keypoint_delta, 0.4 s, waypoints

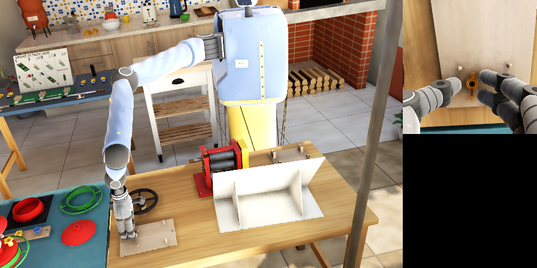R -391 1004 966, 0 100 0, 6 0 -100, 23, tips 0 -24 177, 15 22 178, -15 22 178. Base. Camera 1039, -6 52 85, 99 11 0

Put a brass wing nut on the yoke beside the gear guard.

R500508500499500504500500495t500500500i500500500m500500500 B500500500
